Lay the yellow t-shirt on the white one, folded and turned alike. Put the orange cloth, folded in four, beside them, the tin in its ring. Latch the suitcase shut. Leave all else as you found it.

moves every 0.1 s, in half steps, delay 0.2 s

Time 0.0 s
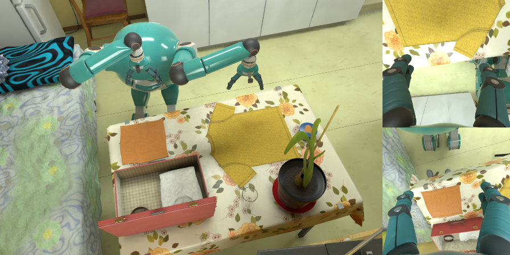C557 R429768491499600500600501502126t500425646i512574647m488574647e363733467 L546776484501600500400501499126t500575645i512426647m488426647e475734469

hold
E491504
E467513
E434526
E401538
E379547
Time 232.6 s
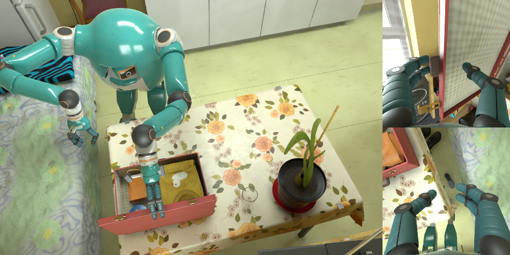C557 R374778417499598479400501507037t500472646i512526647m488526647e305712456 L460740330514564425488577563063t500541645i512461647m488461646e476739435

hold
hold
L498498508
L495498516498500499500
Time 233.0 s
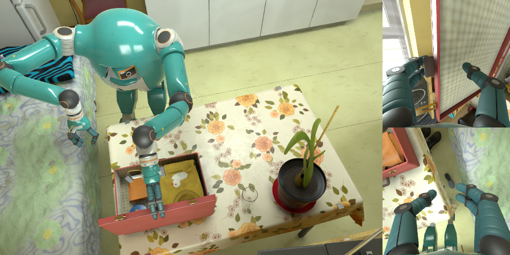C557 R374778417499598479400501507037t500472646i512526647m488526647e305712456 L460741330515564425488577563063t500541645i512460647m488460646e476740435

L495496520496500500500
L495496525496500500500
L495496529496500500500
L494498531494500499500
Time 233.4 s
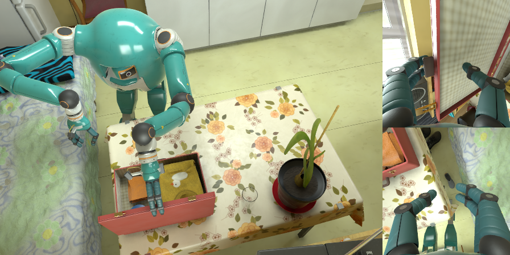C557 R374778417499598479400501507037t500472646i512526647m488526647e305712456 L459740334515562423488578561064t500541645i512460647m488460646e479744436

L494498531494500499500
L495498529494500499500
L495500529494500499500
L495502529494500499500
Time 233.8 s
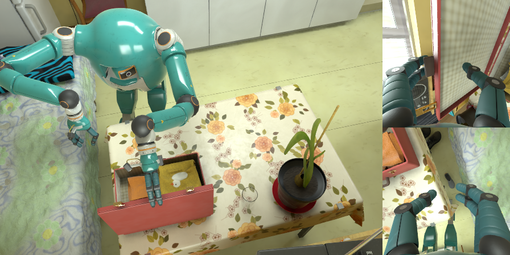C557 R374778417499598479400501507037t500472646i512526647m488526647e305712456 L458740341515559420488581558064t500541645i512460647m488460646e484749438

L495502529495500497500
L495500529496500500500
L495502529496500500500
L492502530e516510509
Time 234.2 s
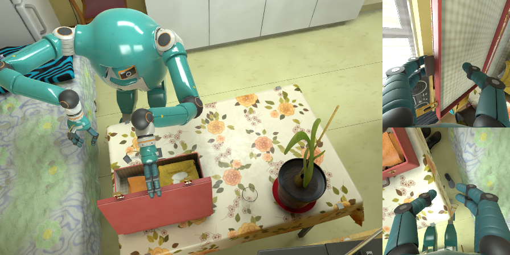C557 R374778417499598479400501507037t500472646i512526647m488526647e305712456 L457740347516555418490584554064t500541645i512460647m488460646e487754440

L492504530498500499500
L493502528
L497504517
hold
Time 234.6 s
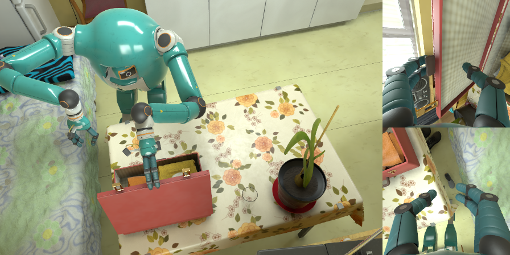C557 R374778417499598479400501507037t500472646i512526647m488526647e305712456 L455740354516552416490585551064t500541645i512460647m488460646e490756441

hold
L497500517t500496500i500504500m500504500
L493502535t500488500i500512500m500512500
L491506543t500488500i500512500
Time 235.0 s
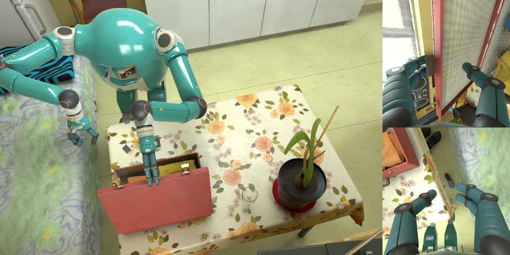C557 R374778417499598479400501507037t500472646i512526647m488526647e305712456 L455740356516553416490585552064t500541645i512460647m488460646e490757442

L491510548t500488500i500512500m500512500
L491512548498500499500t500496499i500503499m500502500
L492512546t500487496i500510497m500510498
L491516543t500499500i500501500m500501500
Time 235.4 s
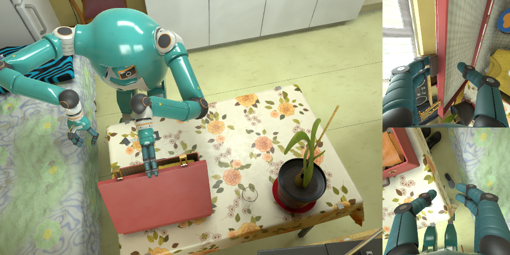C557 R374778417499598479400501507037t500472646i512526647m488526647e305712456 L453742366516552416490585551038t500528646i512473647m488473646e493761444

L489518542t500489497i500509498m500508498
L489520542t500482494i500513497m500513497
L492524542500500500500t500479492i500515495m500515496e510516510
L493524540t500507503i500495502m500496502
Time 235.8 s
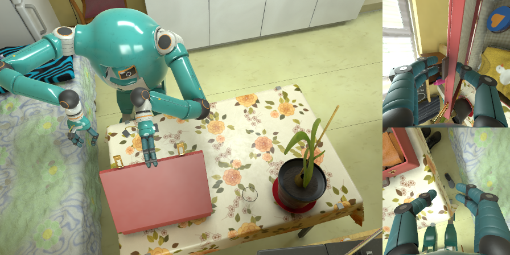C557 R374778417499598479400501507037t500472646i512526647m488526647e305712456 L451745376516552416490586551026t500522644i512479645m488478645e494765446

L491526539t500510504i500493503m500493503
L492530537498500499500t500511504i500492503m500492503
L492536537t500508502i500497501m500497501
L493538535
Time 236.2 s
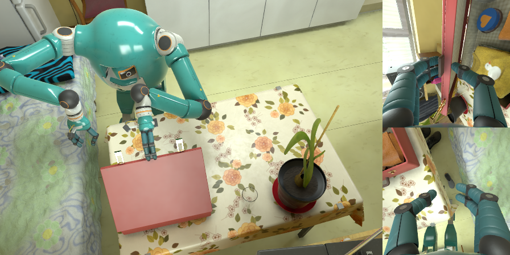C557 R374777417499598479400501507037t500472646i512526647m488526647e305712456 L449751385516551415490586550028t500523646i512478647m488478646e496770449

L493540533
L494540531t500499499
L495542529499500502500t500497499i500501500
L494542527t500496499
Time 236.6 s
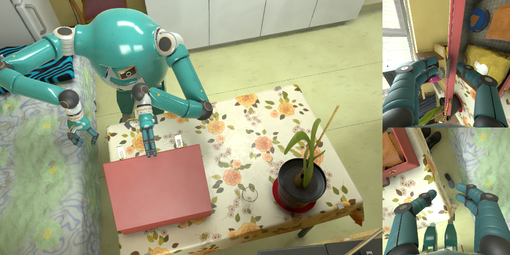C557 R374778417499598479400501507037t500472646i512526647m488526647e305712456 L448760392516550415491586550036t500530647i512476647m488476647e497776453

L495544525t500495499m500501500
L494544522t500495499e510520522
L494544522t500495499
L496540519t500496499
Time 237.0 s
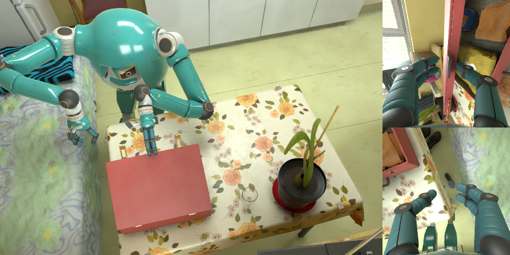C557 R374778417499598479400501507037t500472646i512526647m488526647e305712456 L447769398516550415490587549033t500527646i512477647m488477647e499782459

L496538514
L498534511t500497499
L499528509
L499516506
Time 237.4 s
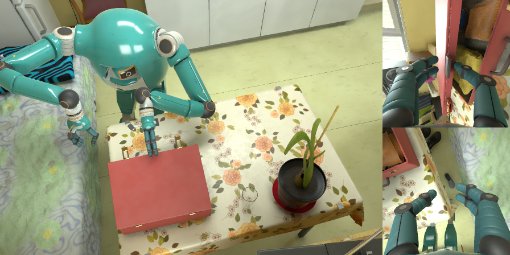C557 R374778417499598479400501507037t500472646i512526647m488526647e305712456 L446778402516550415490587549030t500524646i512477647m488477647e501787463

hold
hold
hold
L500504500503504499500
